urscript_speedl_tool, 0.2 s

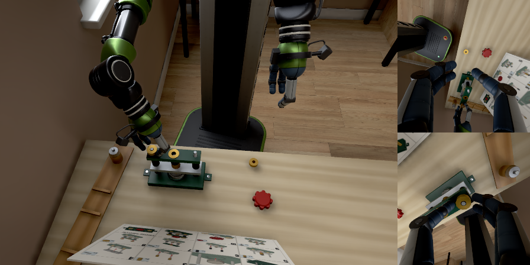R -142 644 427, -1 100 1, -83 -1 56, 32, tips 0 -26 145, 12 23 146, -12 24 147. L 184 496 476, 0 100 0, 7 0 -100, 28, tips 0 23 145, 12 -22 146, -12 -22 147. Base. Camera 1542, -2 80 59, 100 2 0

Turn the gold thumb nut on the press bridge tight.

speedl(in_tool([-0.008, -0.001, -0.002, 0.01, 0.03, -2.18]), a=5) # right
rq_move(187) # right
set_thumb([0.000, 0.000, 0.000]) # right
set_index([0.000, 0.000, 0.000]) # right
set_middle([0.000, 0.000, 0.000]) # right
speedl(in_tool([0.000, 0.000, 0.000, 0.00, 0.00, 0.00]), a=5) # left
rq_move(199) # left
set_thumb([0.000, 0.000, 0.000]) # left
set_index([0.000, 0.000, 0.000]) # left
set_middle([0.000, 0.000, 0.000]) # left
set_base([0.000, 0.000, 0.00])
